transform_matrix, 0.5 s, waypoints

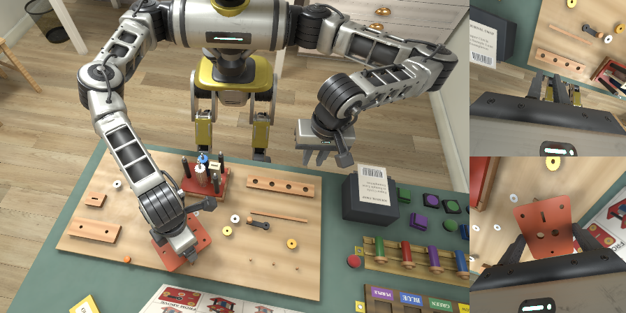R 580 -81 82, 1 0 -100, 75 66 0, 92. L 402 218 184, 0 0 -100, 0 -100 0, 21. Base. Camera 758 59 742, -53 -4 -84, -7 100 0
right matrix: -0.660 0.751 0.005 0.580 0.751 0.660 -0.001 -0.081 -0.005 0.003 -1.000 0.082; gripper: 0.092
left matrix: 1.000 0.004 0.002 0.402 0.004 -1.000 0.000 0.218 0.002 0.000 -1.000 0.184; gripper: 0.021
base: 0.000 0.000 0.000

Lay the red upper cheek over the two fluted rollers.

right matrix: -0.346 0.938 0.001 0.528 0.938 0.346 -0.002 -0.073 -0.002 0.000 -1.000 0.179; gripper: 0.078
